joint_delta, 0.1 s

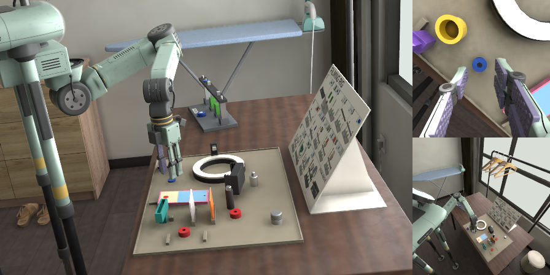R joints -2 108 90 128 76 79 -144, 394 -334 826, 0 0 -100, 34 -94 0, 38. Torso joints 603. Base. Camera -131 -1684 1497, 41 83 -38, 87 -48 -11

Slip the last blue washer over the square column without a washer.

R498496514505514495504500 B500500500
